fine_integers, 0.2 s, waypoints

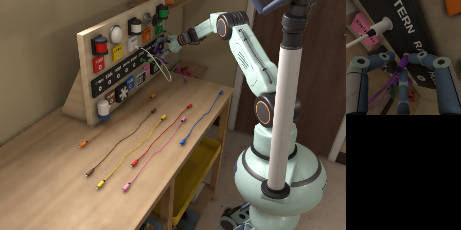R 666 -421 171, 84 3 -55, 29 -86 41, 31, tips 0 -26 146, 17 9 143, -22 13 146. Base. Camera -104 1043 877, 34 -76 -56, -90 -44 4
66617,-42136,17061,24870,6886,13561,3081,0,-2575,14590,1652,908,14327,-2202,1308,14561,0,0,0

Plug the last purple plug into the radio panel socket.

66822,-42061,17108,24866,6925,13543,4502,0,-2674,14618,3341,1953,14832,-2265,1319,14615,8,-5,2
